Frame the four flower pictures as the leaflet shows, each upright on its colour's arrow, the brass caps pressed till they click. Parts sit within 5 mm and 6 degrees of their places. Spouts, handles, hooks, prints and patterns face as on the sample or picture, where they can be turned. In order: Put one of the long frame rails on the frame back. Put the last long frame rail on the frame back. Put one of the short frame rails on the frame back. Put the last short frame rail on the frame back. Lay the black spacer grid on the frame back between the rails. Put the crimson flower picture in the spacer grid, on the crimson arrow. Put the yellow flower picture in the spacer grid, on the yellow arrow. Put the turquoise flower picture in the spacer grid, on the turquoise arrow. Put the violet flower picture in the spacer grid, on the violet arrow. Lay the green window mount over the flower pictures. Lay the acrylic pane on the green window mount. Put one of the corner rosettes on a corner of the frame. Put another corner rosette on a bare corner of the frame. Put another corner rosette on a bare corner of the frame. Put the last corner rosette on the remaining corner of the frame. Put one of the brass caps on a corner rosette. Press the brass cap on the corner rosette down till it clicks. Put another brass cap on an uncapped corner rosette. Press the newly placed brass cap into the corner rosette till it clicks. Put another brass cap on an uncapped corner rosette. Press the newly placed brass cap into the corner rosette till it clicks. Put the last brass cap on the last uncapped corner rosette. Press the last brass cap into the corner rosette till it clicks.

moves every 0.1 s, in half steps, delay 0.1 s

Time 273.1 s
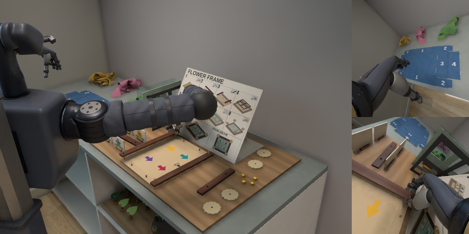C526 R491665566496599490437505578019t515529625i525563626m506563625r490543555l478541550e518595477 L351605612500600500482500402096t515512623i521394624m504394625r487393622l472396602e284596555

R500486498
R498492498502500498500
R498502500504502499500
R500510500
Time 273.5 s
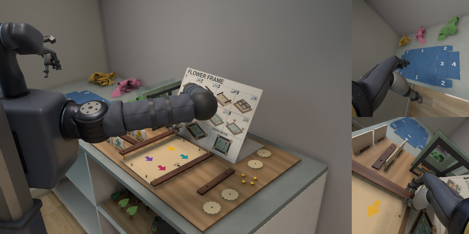C526 R491663565497600492438504578019t515529625i525563626m506563625r490543555l478541550e518595476 L351604612500600500482500402096t515512623i521394624m504394625r487393622l472396602e284596555

R500512498e499498504
R500508500e499496504
Re499498504
R500502500
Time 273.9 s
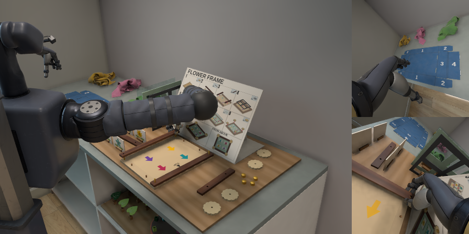C526 R491665565497600492438504578019t515529625i525563626m506563625r490543555l478541550e518595477 L351605612500600500482500402096t515512623i521394624m504394625r487393622l472396602e284596555

hold
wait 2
R498502498
R498506498t505536484m500482491
R500510500i495480491
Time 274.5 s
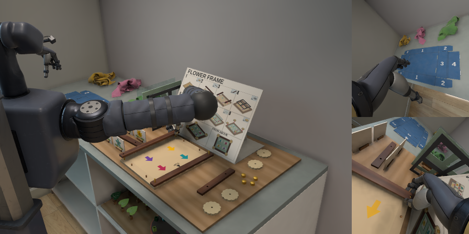C526 R491666565497600492438504578019t515529625i525563626m506563625r490543555l478541550e518595477 L351604612500600500482500402096t515512623i521394624m504394625r487393622l472396602e284596555

R500514500500500500500
R500518500i497481492m498484492
R500518500i499483494
R500512500
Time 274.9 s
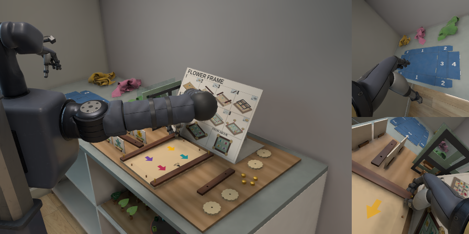C526 R491669565497600492438504578019t515528625i523563625m506563624r490543555l478541550e518596477 L351604612500600500482500402096t515512623i521394624m504394625r487393622l472396602e284596555

R500506500t504528490i498486496m500487495
Rt501510498i500495499m500495499
R500502500t500499500i500500499m500501500
Rt500498500i500502500m500502500
